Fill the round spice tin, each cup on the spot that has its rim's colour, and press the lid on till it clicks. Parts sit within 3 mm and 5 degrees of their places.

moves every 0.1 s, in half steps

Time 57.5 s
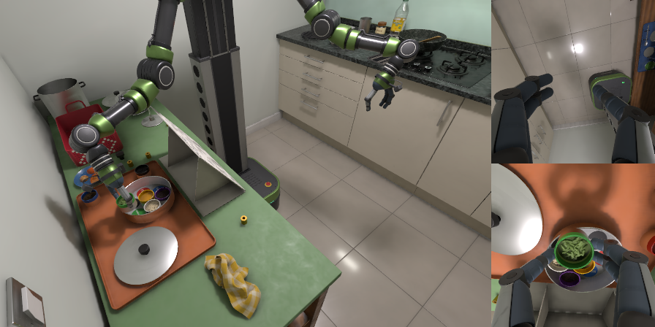C542 R388662395500600500424500565050t500466645i512534647m488534647e414591483 L637653507500600500405500468060t500539645i512462647m488462647e583581560

R515498519501476499500
R509502511
R504506507
hold
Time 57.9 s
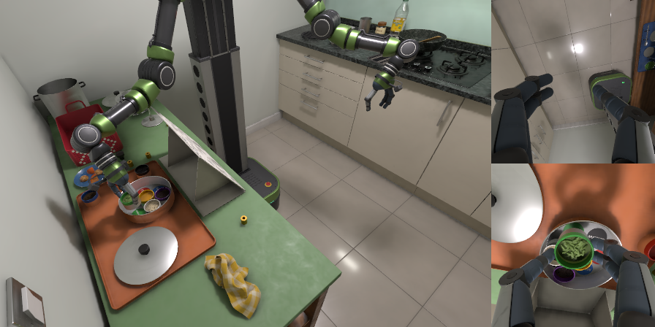C542 R390663397501600500417501556050t500466645i512534647m488534647e414592483 L637653507500600500405500468060t500539645i512462647m488462647e583581560

hold
hold
R499502501
R500508500499500501500
R500526500
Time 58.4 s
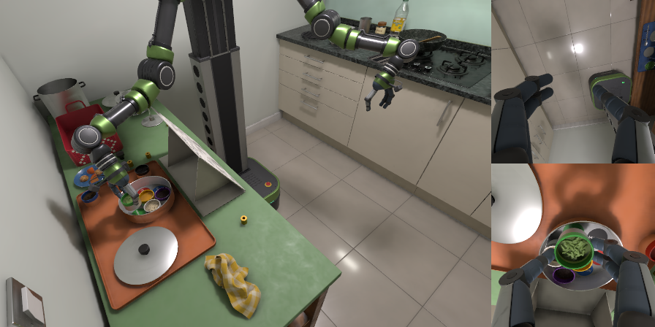C542 R390664397501600500417500556050t500466645i512534647m488534647e414591483 L637653507500600500405500468060t500539645i512462647m488462647e583581560

R501544501
R500554503
R500552503
R500540503
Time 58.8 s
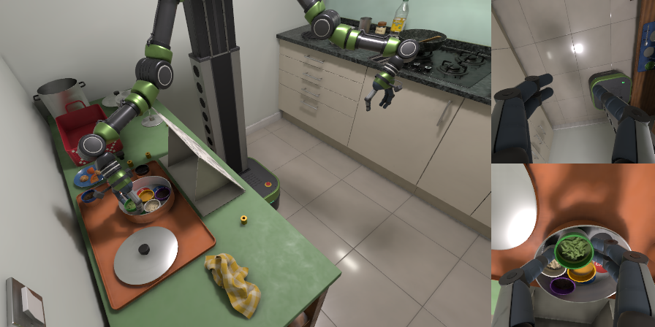C542 R390672397500600500417500556050t500466645i512534647m488534647e413590480 L637653507500600500405500468060t500539645i512462647m488462647e583581560

R500528503t500511498i500490498m500490498
R500514503t500504500i500497500m500497500
R500506503t500499500i500501500m500501500
R500502503t500498500i500502500m500502500
